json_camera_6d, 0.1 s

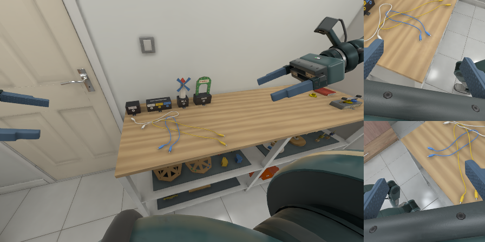R 248 -96 347, -83 33 46, 21 -57 79, 110. L -341 -11 286, 71 10 70, 49 63 -60, 110. Base. Head -22 39. Camera 499, 0 -78 -63
{"right": {"position": [0.248, -0.096, 0.347], "rotation": [-0.524, -0.749, -0.407, 0.207, -0.575, 0.792], "gripper": 0.110}, "left": {"position": [-0.341, -0.011, 0.286], "rotation": [0.501, -0.766, -0.401, 0.493, 0.634, -0.595], "gripper": 0.110}, "base": [0.000, 0.000, 0.000], "head": [-0.382, 0.680]}

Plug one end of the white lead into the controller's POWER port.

{"right": {"position": [0.248, -0.096, 0.347], "rotation": [-0.523, -0.749, -0.407, 0.207, -0.574, 0.792], "gripper": 0.110}, "left": {"position": [-0.341, -0.011, 0.286], "rotation": [0.501, -0.766, -0.402, 0.493, 0.634, -0.596], "gripper": 0.110}, "base": [0.001, -0.001, 0.005], "head": [-0.382, 0.680]}
